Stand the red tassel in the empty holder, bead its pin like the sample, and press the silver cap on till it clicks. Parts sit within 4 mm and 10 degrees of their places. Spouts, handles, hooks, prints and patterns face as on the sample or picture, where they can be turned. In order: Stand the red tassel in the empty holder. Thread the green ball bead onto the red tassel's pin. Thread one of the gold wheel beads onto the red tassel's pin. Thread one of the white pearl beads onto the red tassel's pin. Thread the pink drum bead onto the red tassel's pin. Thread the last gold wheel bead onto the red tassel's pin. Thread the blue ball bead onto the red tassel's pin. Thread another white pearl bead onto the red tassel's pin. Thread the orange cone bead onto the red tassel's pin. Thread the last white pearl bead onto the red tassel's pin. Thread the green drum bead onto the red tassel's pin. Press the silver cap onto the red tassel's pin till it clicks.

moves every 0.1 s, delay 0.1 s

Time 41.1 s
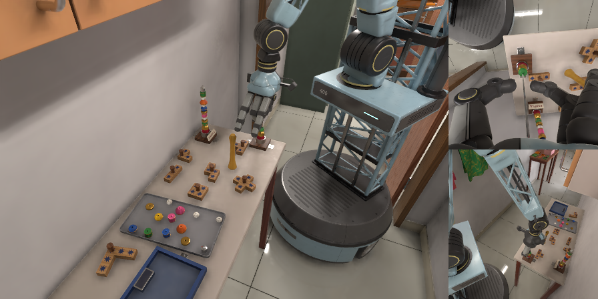C539 R532636461498600496449495414025t500475658i530624658m500523660r470624658e596472483

hold
hold
R507499495
R513498487
R515498471
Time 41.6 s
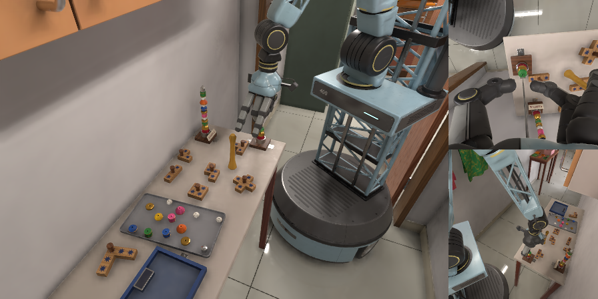C539 R533636459498600496448495414025t500475658i530624657m500523660r470624657e597471483

R508500457500501501500
R494504450499502501500
R482508450498503501500m500499500
R472510453498503500500t500501500e473513469
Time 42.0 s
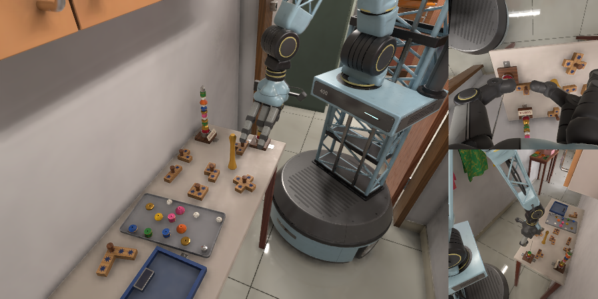C539 R533637440496600495446494416025t500475658i530625657m500523660r470625657e594473475

R468510454498504501500
R466509454498504501500
R466509455497503502500
R465509456497503502500
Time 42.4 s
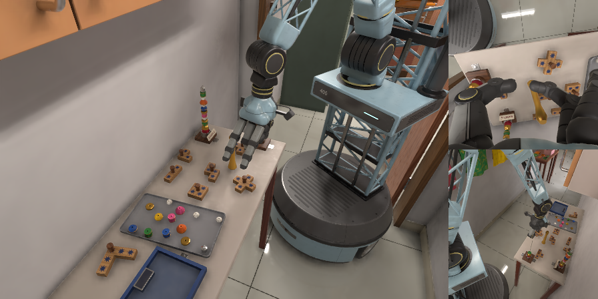C539 R520641421496600494442492419023t500476658i530625657m500522660r470625657e583480463

R466509456498503502500
R465510456498503502500
R465510456498503502500
R465509456497504502500
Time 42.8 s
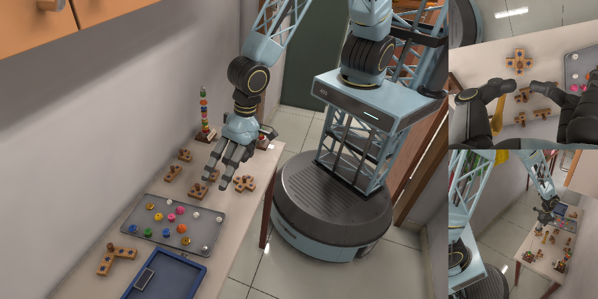C539 R507645403493599492439490422023t500476658i530625657m500522660r470625657e574488451

R466509455498504502500
R466509455498503502500
R466509455498503502500
R467509455497503502500e484527472
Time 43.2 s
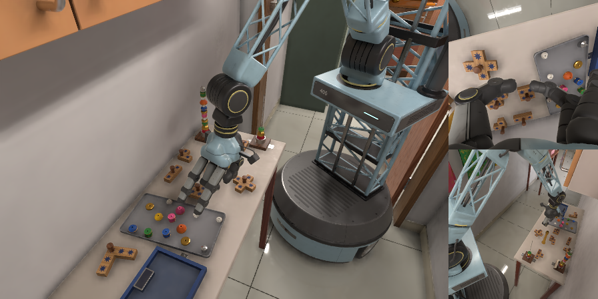C539 R493648385492599490435487425023t500476658i530625657m500522660r470625657e566498440

R467510455498503502500
R468511454498504502500
R468511455498504502500
R471511458498504503500
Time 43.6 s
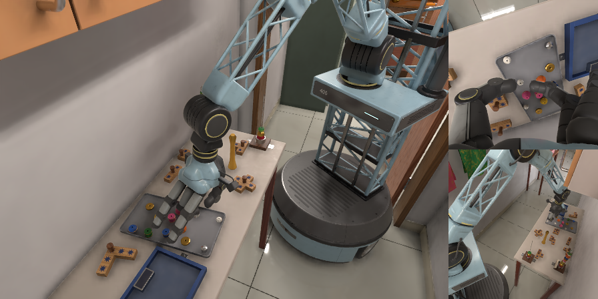C539 R480653366490599489432485429023t500476658i530625657m500522660r470625657e560511428

R475511463498503503500
R482511474498503502500
R488508486498502502500
R495504495
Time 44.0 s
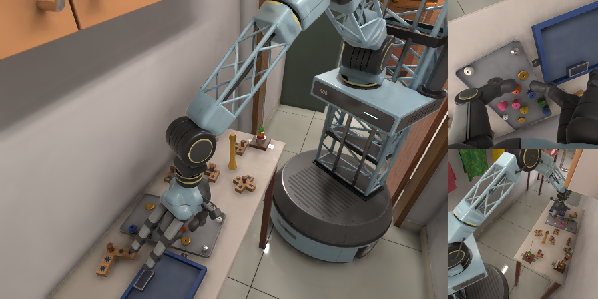C539 R472657355487598488429482432023t500476658i530625657m500522660r470625657e556521421

R499501498
hold
hold
hold
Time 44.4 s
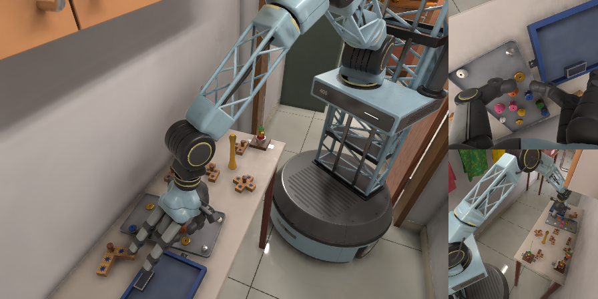C539 R472657354486598487429481432023t500476658i530625657m500522660r470625657e556522420

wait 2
R500506501
R500512501
R501516501
R501513500
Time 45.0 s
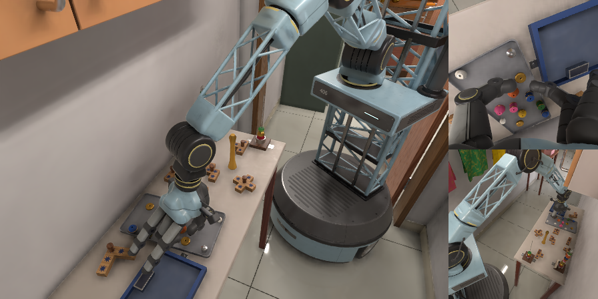C539 R472661355486598487429481432023t500476658i530625657m500522660r470625657e555523420

R500507500
hold
hold
Rt500503500m500497500
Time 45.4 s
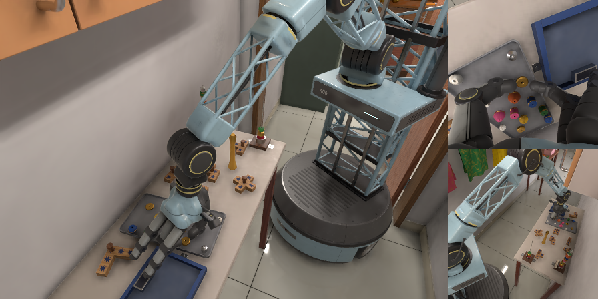C539 R472663355486598487429481432023t500476658i530625657m500522660r470625657e555524419

Rt500504500m500495500
Rt500504500m500495500
Rt500504500m500495500
Rt500499500m500498499
R500501500t500501498i500495504m500495497r500495504
